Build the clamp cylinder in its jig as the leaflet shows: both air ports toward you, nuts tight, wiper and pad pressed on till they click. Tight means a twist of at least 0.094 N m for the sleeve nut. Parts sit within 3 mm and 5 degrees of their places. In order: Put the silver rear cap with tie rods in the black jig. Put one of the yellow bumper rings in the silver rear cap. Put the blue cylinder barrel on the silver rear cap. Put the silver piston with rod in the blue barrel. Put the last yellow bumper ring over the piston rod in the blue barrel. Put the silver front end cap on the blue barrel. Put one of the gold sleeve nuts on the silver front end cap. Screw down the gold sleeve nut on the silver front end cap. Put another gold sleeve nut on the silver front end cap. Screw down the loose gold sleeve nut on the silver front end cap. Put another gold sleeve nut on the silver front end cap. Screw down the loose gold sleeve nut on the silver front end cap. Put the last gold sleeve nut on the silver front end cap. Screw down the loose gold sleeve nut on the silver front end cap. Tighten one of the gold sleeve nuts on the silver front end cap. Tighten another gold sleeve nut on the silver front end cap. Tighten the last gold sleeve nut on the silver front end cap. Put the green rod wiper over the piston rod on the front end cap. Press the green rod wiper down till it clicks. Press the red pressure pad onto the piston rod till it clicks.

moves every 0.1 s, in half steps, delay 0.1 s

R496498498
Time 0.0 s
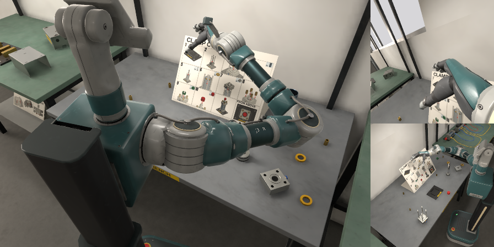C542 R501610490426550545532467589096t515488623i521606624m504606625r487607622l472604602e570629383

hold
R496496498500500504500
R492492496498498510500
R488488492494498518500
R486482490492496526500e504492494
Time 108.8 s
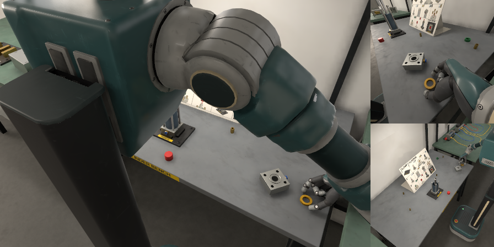C542 R587688364436577499498500600031t515515624i515579625m506544574r490540566l479539560e574597306

R498498500
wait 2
Rt500503500i500497500
Rt500505500i500495500
Rt500505500
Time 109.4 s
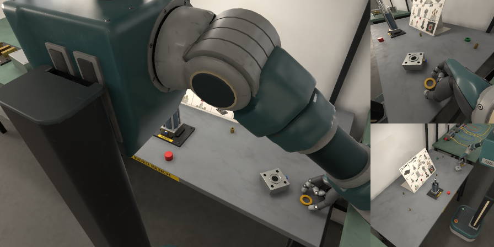C542 R587689364436577499498500600029t515517624i515577625m506544574r490540566l479539560e574597306

Rt500504500i500495500
Rt500504500i500495500
Rt500504500
Rt500504500i500495500
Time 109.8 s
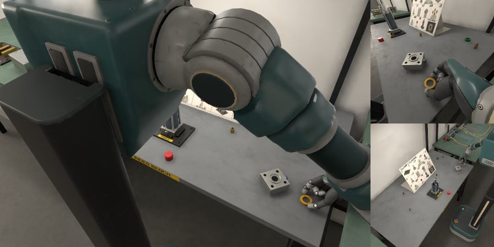C542 R587689364436577499498500600020t515522624i516571625m506544574r490540566l479539560e574597306

Rt500504500i500495500
Rt500504500
Rt500502499i500498499
Rt500506498i500493498m500500498r500500498l500500498
Rm500500497r500500497
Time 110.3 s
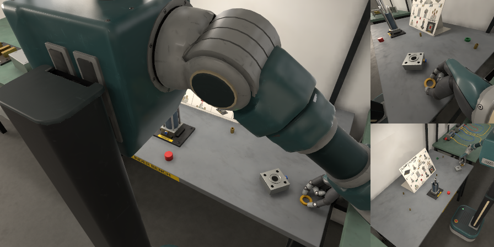C542 R587689364436577499498500600014t516526624i516567625m506544574r490540566l479539559e574597306

Rm500500497r500500497l501500497
R496500498t500505499i501495499m500500497r500500497
R496500498t500505499i501495499m500500497r500500497l501500498
R496494498t500506499i501494499m500500497r500500497l500500498
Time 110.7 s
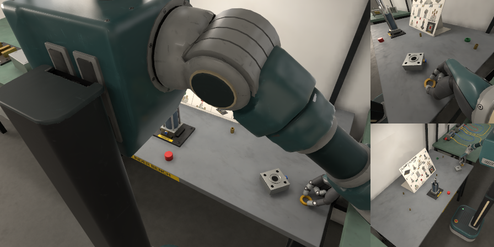C542 R587688364436577499498500600009t516530623i516564624m506544570r490540562l479539556e574597306

R496486498t500507498i501493498m500500497l500500498
R496468498t500508498i501492497m500500497r500501498l500501498
R496454500t500505499i500495499m500500497r500501498l500501498
R498452500t500503499i500497499m500500497r500501498l500501498e516464474
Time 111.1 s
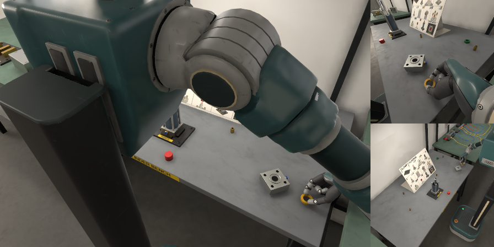C542 R587683364436577499498500600009t516530623i516563624m506544566r490541559l479540554e576593301

R498462500m500501498r500501498e514470484
R498476500l500501499
Rr499501499
Rr499501499
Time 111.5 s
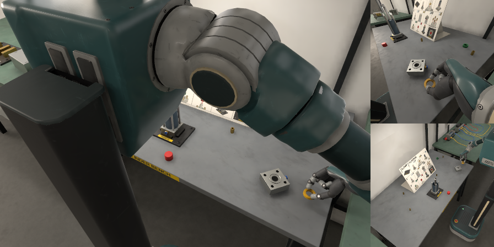C542 R587678364436577499498500600010t516529623i516563624m506545564r490542558l478541552e578588298

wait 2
R492488504
R486474510
R472454520500498500500
R458442529500496502500
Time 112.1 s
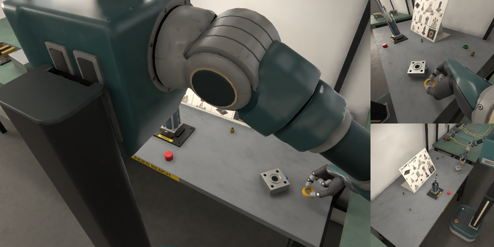C542 R586675365436577499498500600010t516529623i516563624m506545564r490542557l478541552e579585296

R439432545502494502500
R425430559502494502500
R415434569500492502500
R411442571500492502500t500504499i500496499e514486514
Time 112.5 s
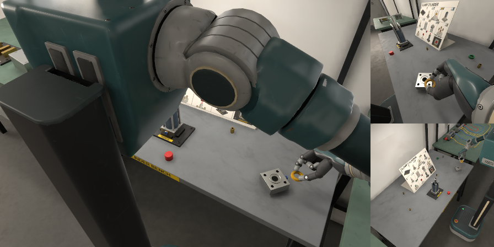C542 R573662375436576497494499600010t516529623i516563624m506545564r490542557l478541552e582578293

R411448573500492504500
R409450573500492504500i500497500
R407454574500492504500
R405456574500492502500t500503500i500497499
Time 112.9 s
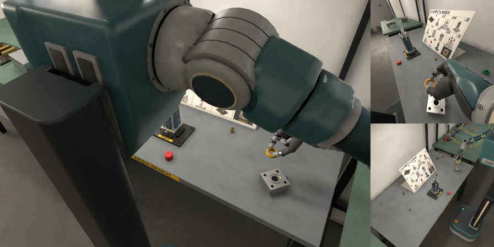C542 R558653387434575493488500599010t515530623i516563625m506545564r490542557l478541552e583578297

R405460574500490502500
R405460576500490502500e505526564
R403462576500492502500e503526572
R403464576500492502500e499526578
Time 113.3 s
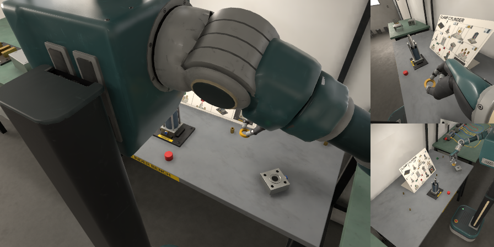C542 R537643404434574487481500598010t515529624i515563624m506545564r490542557l478541552e584585312

R403466576500492502500
R403468576500492502500
R403470576500492502500
R403470576500492502500
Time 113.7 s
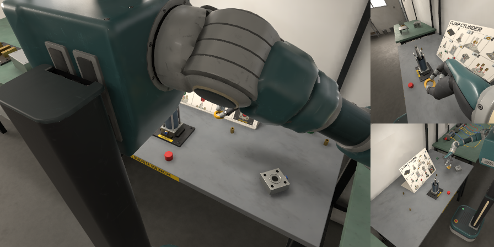C542 R517637419433572483475500597010t515529624i515563624m506545564r490542557l478541552e581591330

R403470576502492502500
R403472576502490502500e464514605
R401476576500490502500t501505499i501495499r500501499l500500499
R403480576500492502500i501496499m500500499
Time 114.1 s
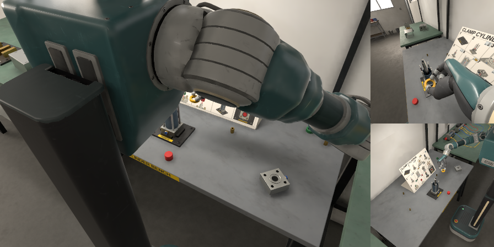C542 R498631435433571479469499595009t515529624i515563624m506545564r490542557l478541552e573594352

R411484569500494502500t501506498i501494498
R425490559500494500500t501508498i501493498
R445494541500496500500t500509497i501491497
R464500527500498500500t500504499i500496499
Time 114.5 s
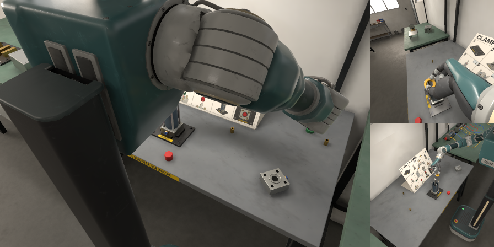C542 R483629447433570475464499593009t516530624i516563624m506545563r490543556l478542551e565596365

R482500512t500503499i500497499
hold
Rm500500501
hold
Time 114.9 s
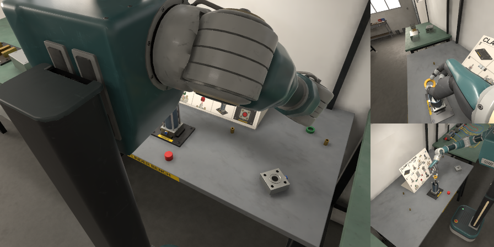C542 R478628450433570474463499593010t515529624i516563624m506545563r490543556l478541551e561596369

hold
R498504500
R498510500l501500501
R498518500
